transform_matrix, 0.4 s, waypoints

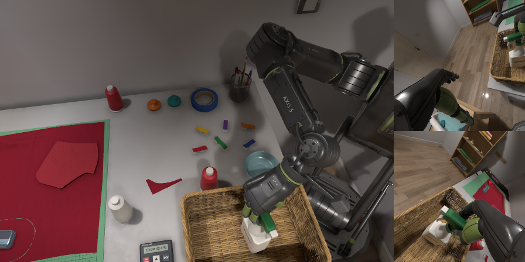R 539 -239 210, 0 1 -100, 88 -48 -1, 14, tips 16 28 125, 24 60 126, 6 55 125, -10 43 57, -22 41 52. L 419 62 328, 0 0 -100, -100 0 0, 96, tips 15 12 123, 21 -106 124, 4 -106 125, -13 -107 122, -28 -104 102. Camera 805 -218 864, -46 -36 -81, -60 80 -1
right matrix: 0.482 0.876 -0.004 0.539 0.876 -0.482 0.008 -0.239 0.005 -0.008 -1.000 0.210; gripper: 0.014; thumb: 0.016 0.028 0.125; index: 0.024 0.060 0.126; middle: 0.006 0.055 0.125; ring: -0.010 0.043 0.057; little: -0.022 0.041 0.052
left matrix: 0.001 -1.000 -0.002 0.419 -1.000 -0.001 0.001 0.062 -0.001 0.002 -1.000 0.328; gripper: 0.096; thumb: 0.015 0.012 0.123; index: 0.021 -0.106 0.124; middle: 0.004 -0.106 0.125; ring: -0.013 -0.107 0.122; little: -0.028 -0.104 0.102

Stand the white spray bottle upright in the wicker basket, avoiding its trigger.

right matrix: 0.483 0.876 -0.005 0.539 0.876 -0.483 0.009 -0.239 0.005 -0.009 -1.000 0.202; gripper: 0.000; thumb: 0.018 0.039 0.122; index: 0.022 0.051 0.123; middle: 0.006 0.053 0.124; little: -0.021 0.042 0.051
left matrix: 0.001 -1.000 -0.001 0.419 -1.000 -0.001 0.000 0.063 0.000 0.001 -1.000 0.328
